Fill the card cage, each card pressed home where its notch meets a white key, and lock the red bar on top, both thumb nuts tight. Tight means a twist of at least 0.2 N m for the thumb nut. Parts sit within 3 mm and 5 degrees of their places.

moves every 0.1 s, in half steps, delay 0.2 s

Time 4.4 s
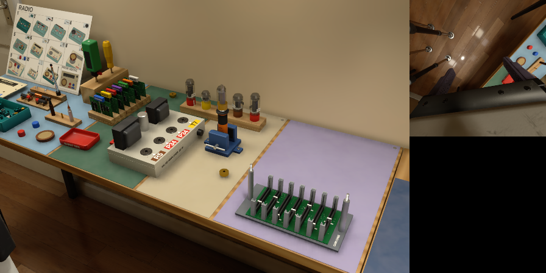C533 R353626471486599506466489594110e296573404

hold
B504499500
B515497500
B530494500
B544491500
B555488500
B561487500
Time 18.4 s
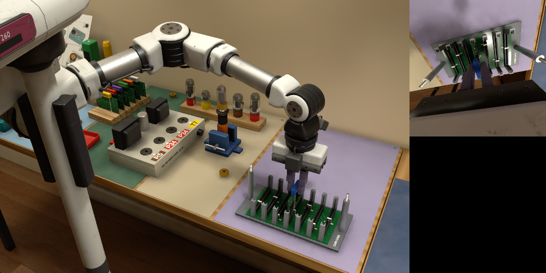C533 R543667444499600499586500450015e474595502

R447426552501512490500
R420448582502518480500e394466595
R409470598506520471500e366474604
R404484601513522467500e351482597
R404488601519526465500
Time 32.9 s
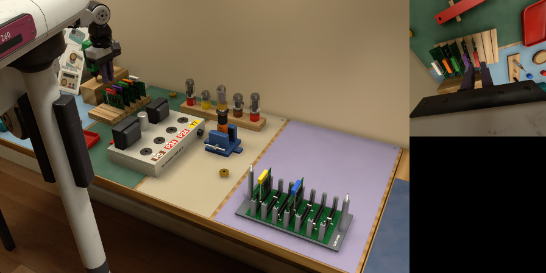C533 R411657580500600500444500417015e346593516

R503558501499500498500
R503548501
R501534502
R502522503500500500485
hold
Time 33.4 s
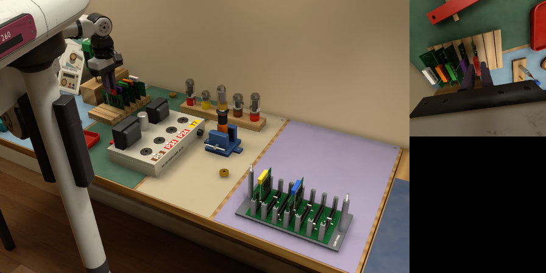C533 R411668580501600499444500417015e346599518

R501504502
R500500500
hold
hold
R500496500
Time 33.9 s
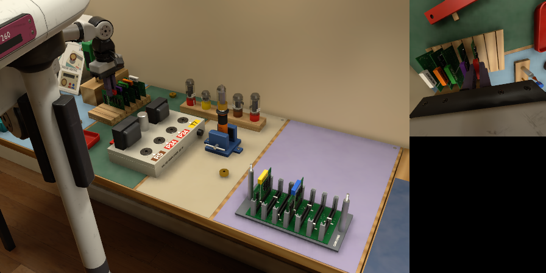C533 R412670581501600499444500417009e347600518

R500478500
R500454500
R500426500
R503408498
R512394486502496499500
R527396468504492500500e496454486
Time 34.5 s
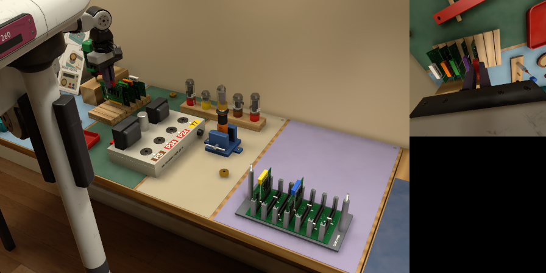C533 R412656581501600499444500417009e347593517

R551420440511488498500e491458480
R571452416519486496500
R582476403525484492500
R587484400528482488500
R587488400529478483500
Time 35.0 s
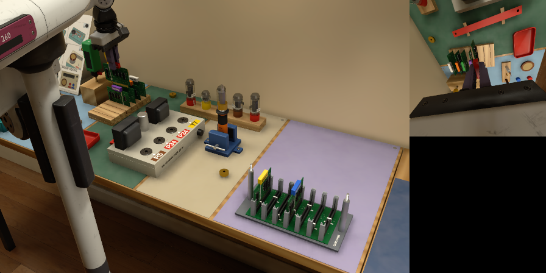C533 R425639565503599512453512413009e344582512

R589488399526476478500
R591488398520476472500
R592488397512474470500
R591490395502470471500
R593492394491468473500e565510555
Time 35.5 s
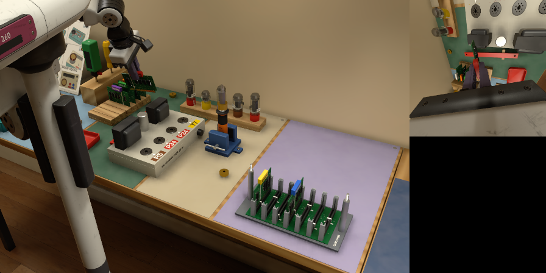C533 R446636539516593534477537410009e347575511

R596494395480466474500e580526569
R597496396476466475500e594518565
R598494398474464476500
R600494397476462475500
R602496401477460472500
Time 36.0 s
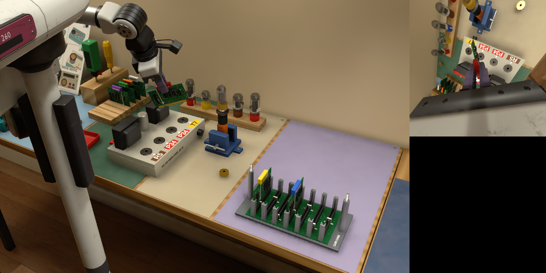C533 R469634512527593526512524404009e368576525

R604498404477462472500e630518539
R606498407475462473500e637534535
R607498406472464477500
R608500408473466481500
R608500411471468487500
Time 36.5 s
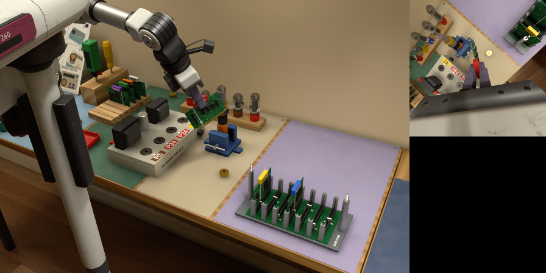C533 R495633488539591517546498411009e401578533

R607504414471468498500
R606506416471470510500
R606506416474472520500
R605506417477474528500
R603506418482476532500
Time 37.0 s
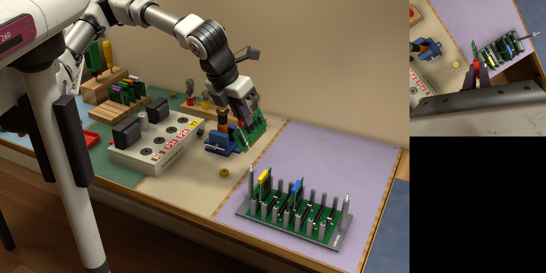C533 R522634465532595505568481429009e438578526

R601508419487478533500
R602510421492480530500
R600516422496484525500
R585534436498486517500
R565552452499488510500
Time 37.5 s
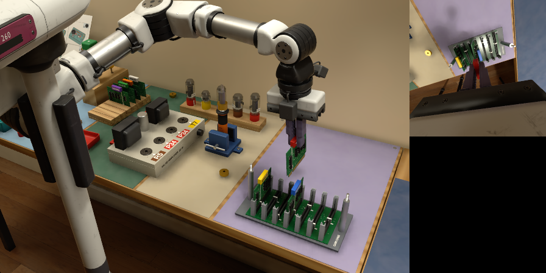C533 R547637444504600499583496445009e472582500

R535562477
R513562495
R502540503
R499516503
hold
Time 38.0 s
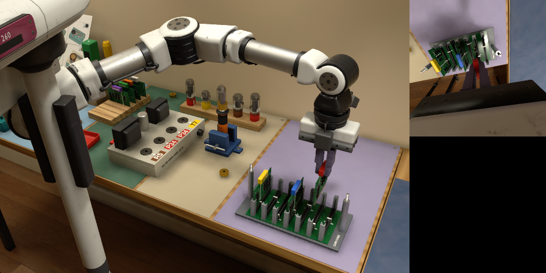C533 R555651438499600498586500449009e481590490

hold
hold
R500518500501500502500
R499534498
R498542497
R499536498
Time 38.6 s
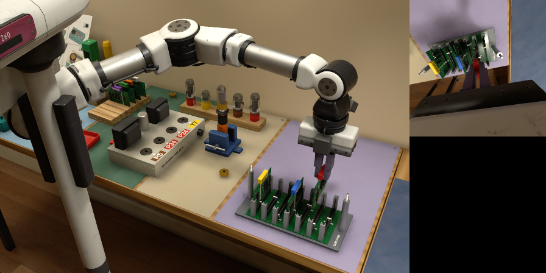C533 R555654438499600499586501449009e481591490

R500536500
R500540500
R500542500
R500542500
R500536500
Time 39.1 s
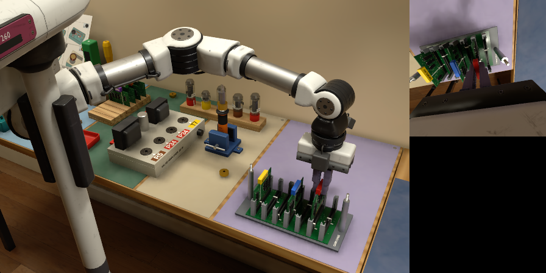C533 R555664437499600499586500449009e482596490

R500532500
R500526500
R498530501
R498532501
R498530501
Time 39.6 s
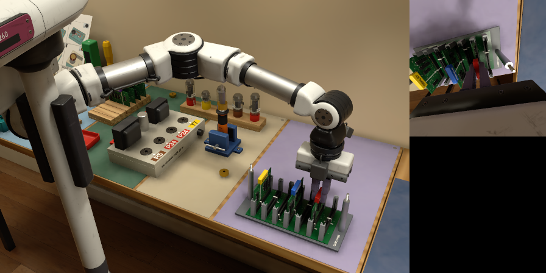C533 R555668437499600498586500450009e482598490

R498514501
R498500501
R498496501
hold
hold
R500496500500500500510
R500496500500500500506
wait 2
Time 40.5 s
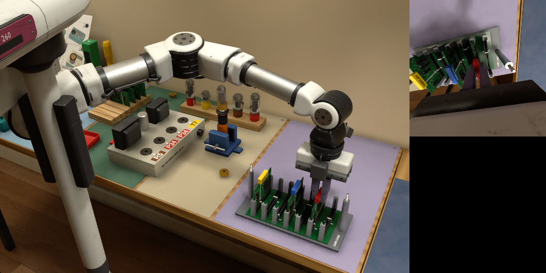C533 R555668437499600498586500450009e482598490

hold
hold
R500480500
R500444500
R485422518501504497500
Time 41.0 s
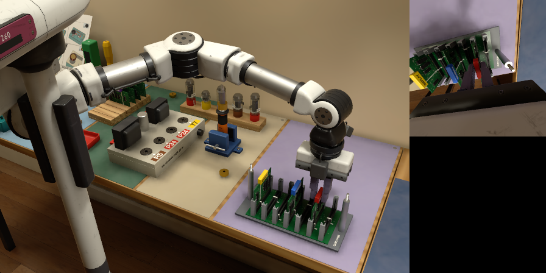C533 R555666437499600498586500450015e482597490

R457426549500510493500e453460565
R432446577503514485500e421466602
R419466592505516476500
R414482597509518472500
R413488600511520468500
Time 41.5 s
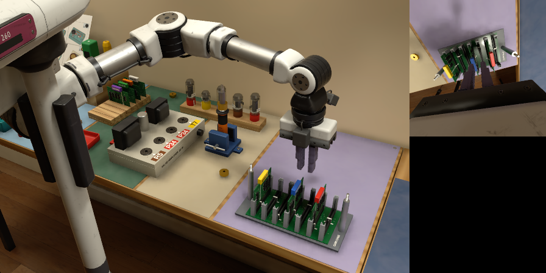C533 R542650453512599500580490441015e467587508

R413490600516524468500
R413492600521526469500
R410490599525526476500
R408490601529526483500
R407492602531528493500
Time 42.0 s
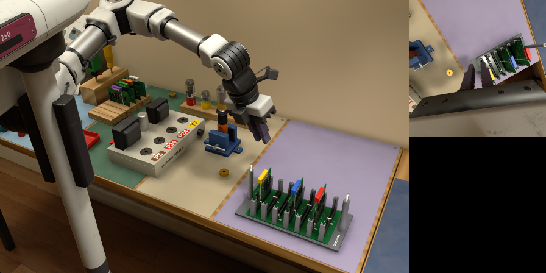C533 R522647476538592509564481425015e432581529

R407494602531532505500
R404496601531532514500e373502510
R403498599530534519500e378516505
R402500602529534522500e379506492
R402498602529536525500e385484478
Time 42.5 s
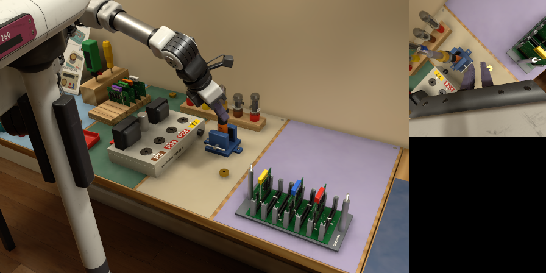C533 R499646502540589522540505409015e398580534

R401500600530536527500e391478469
R401500600528536528500e393510472
R401502600526534529500e399522471
R401504600523534528500
R401504600518534531500
